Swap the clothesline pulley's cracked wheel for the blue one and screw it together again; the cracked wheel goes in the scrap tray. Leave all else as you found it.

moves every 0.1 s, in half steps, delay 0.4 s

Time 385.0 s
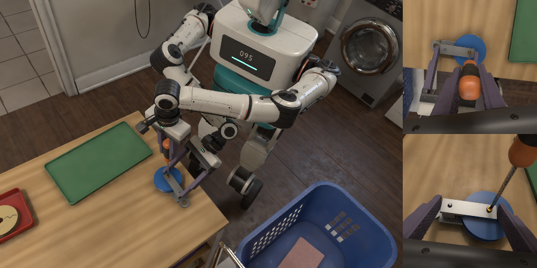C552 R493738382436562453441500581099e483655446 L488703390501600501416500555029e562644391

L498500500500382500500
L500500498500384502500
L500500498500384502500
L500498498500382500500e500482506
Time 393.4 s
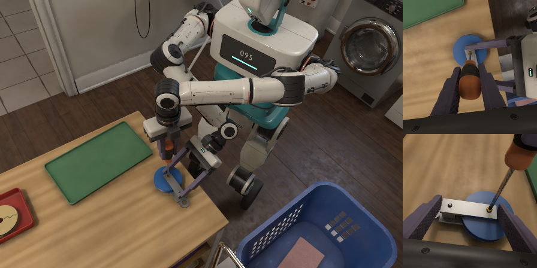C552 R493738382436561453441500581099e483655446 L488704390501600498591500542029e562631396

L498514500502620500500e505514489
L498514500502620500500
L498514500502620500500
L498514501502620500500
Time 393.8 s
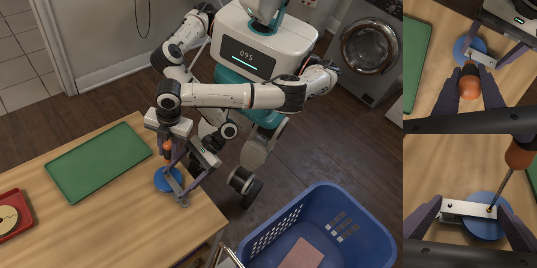C552 R493738382436561453441500581099e483655446 L488705390500600498590499457029e563634394

L498514500502620500500
L500514502502622500500
L500514502502620500500
L500514500502620500500
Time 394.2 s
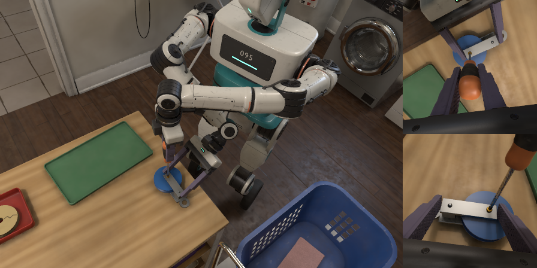C552 R493738382436561453441500581099e483655446 L488705390499600499523499403029e564637392

L500514500502620500500
L498514500502620500500
L498514500502620500500
L498514501502620500500
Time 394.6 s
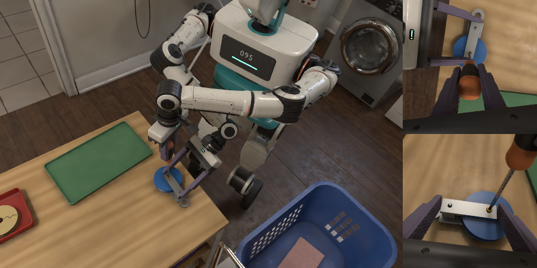C552 R493738382436561453441500581099e483655446 L488705390500600500438499422029e563640391

L500514502502620500500e497510497
L500514500502612499500e498508500
L500514500502598499500
L500514500502560500500
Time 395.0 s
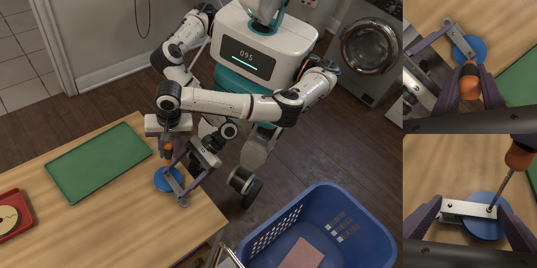C552 R493738382436561453441500581099e483655446 L488705390500600500400500499029e563643390

L500514502502522500500
hold
hold
L500502500502492500500
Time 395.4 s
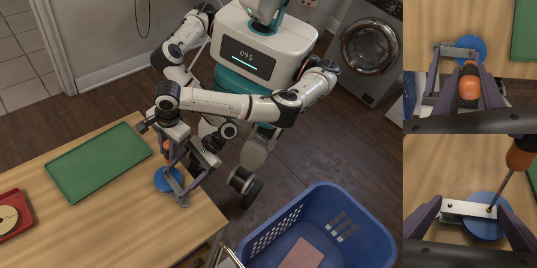C552 R493738382436562453441500581099e483655446 L488705390501600500427501568029e562644390

L498492500502476500500
L498490500502450500500
L500494502502424500500
L500500500500404500500
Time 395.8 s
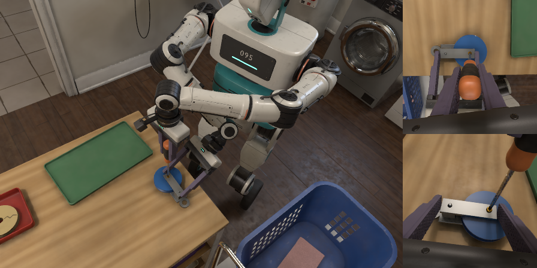C552 R493738382436561453441500581099e483655446 L488705390501600500429501570029e562644390

L500500500500390500500
L500500500500384500500
L500500498500382500500
L499498498500382500500e505484503
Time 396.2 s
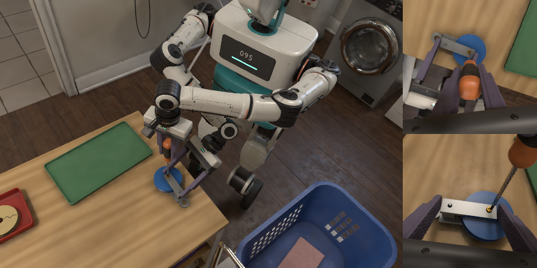C552 R493738382436562453441500581099e483655446 L488704390501600501405500532029e563643390

L498500500500382502500
L498500500500382500500
L500500498500384500500
L500500500500384500500
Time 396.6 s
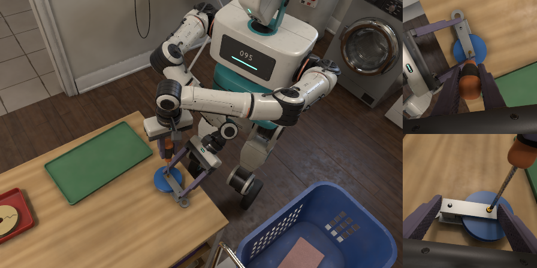C552 R493738382436562453441500581099e483655446 L488704390500600501415500447029e563642390

L500500500500382500500
L500500500500382500500
L500500498500382500500e499480510
L500500498500382500500
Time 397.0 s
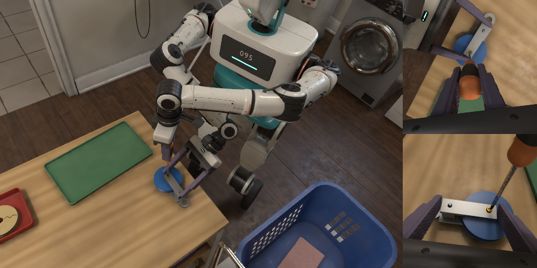C552 R493738382436562453441500581099e483655446 L488704390499600500488500401029e564638391

L500498500498384500500
L500500500500384500500
L500500500500382500500
L500500500500382500500
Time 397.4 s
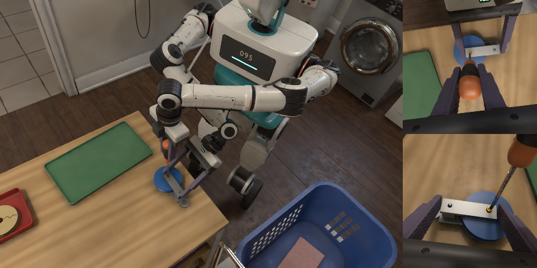C552 R493738382436562453441500581099e483655446 L488704390499600500570500429029e564635393

L500500500500384500500
L500500500500396500500
L500500500500414500500
L500498500500450500500
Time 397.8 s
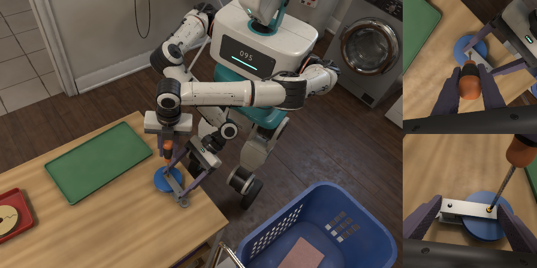C552 R493738382436562453441500581099e483655446 L488704390500600499599500510029e563632395

hold
hold
L500500498500500500500
hold
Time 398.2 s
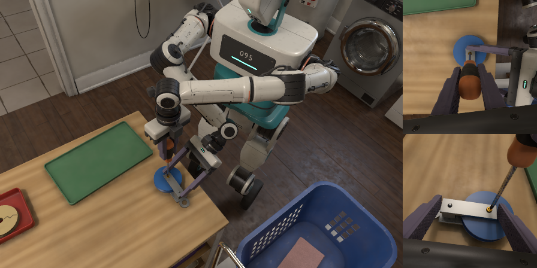C552 R493738382436562453441500581099e483655446 L488704390501600499569500573029e562630397

L500504498
L500506500
L502514500
L500518500500506500500
L500516500500542500500
L500516500500582498500
